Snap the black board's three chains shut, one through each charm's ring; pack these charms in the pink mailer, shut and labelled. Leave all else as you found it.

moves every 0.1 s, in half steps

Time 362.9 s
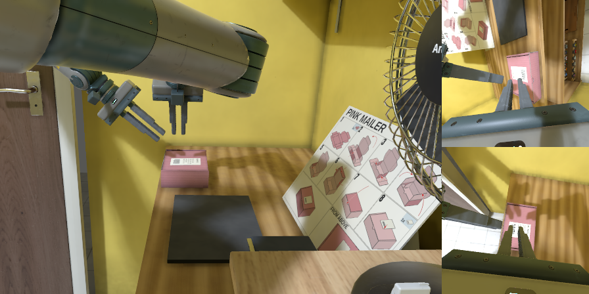C518 R472571497497588547600500508015e504513384 L459578498576564506436577495014e342481480

hold
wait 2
R499496497
hold
hold
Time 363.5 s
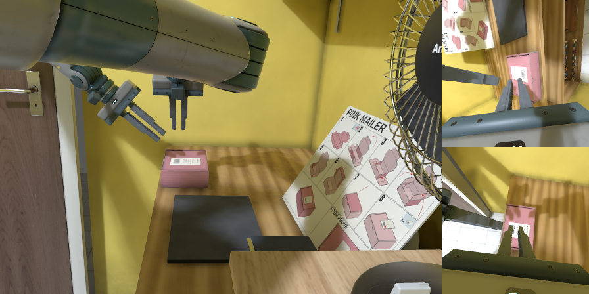C518 R472569497496588547600500508015e504511385 L459578498576564506436577495014e342481480

L499498495
hold
hold
hold
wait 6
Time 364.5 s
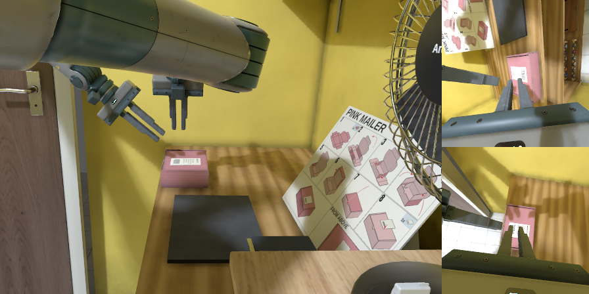C518 R472569497496588547600500508015e504511385 L459578498576564506436577495014e342481480

Le506506501
Le502506501
Le499514502
L500498496e495520501
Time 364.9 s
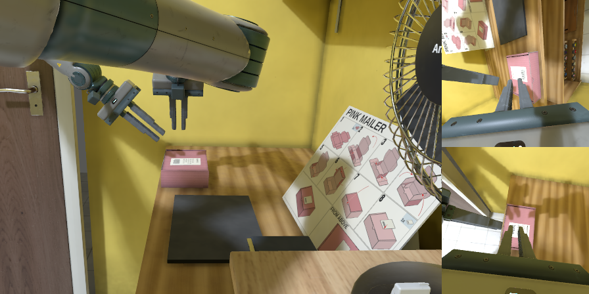C518 R472569497496588547600500508015e503511385 L459578498576564506436576495014e341483480

Le490526501
Le481536500
Le477550500
Le472556500
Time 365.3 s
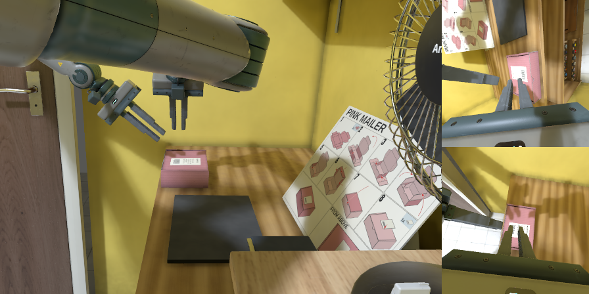C518 R472569497496588547600500508015e503511385 L459578498576565506436576495014e337488480

Re493504503 Le474558496
R501496491500500500540 L497494498499500502540e473550495
R503482472500500500540 L482476510499500509540e477524495
R506468448500500500536 L468458522499498518528e480490497
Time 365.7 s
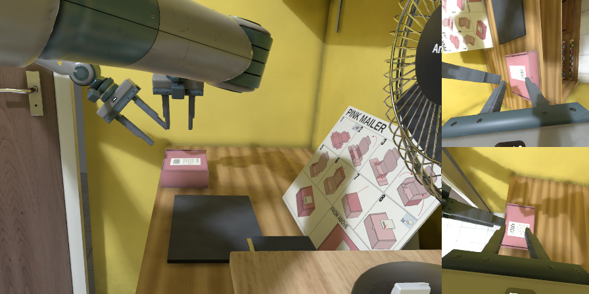C518 R473568495496588547600500508055e505511384 L458576499574567506433574494054e332496479

R505456430 L459440529499500525500
R507456427 L457442528498500527500
R505468449 L470456519497500520500
R500484472
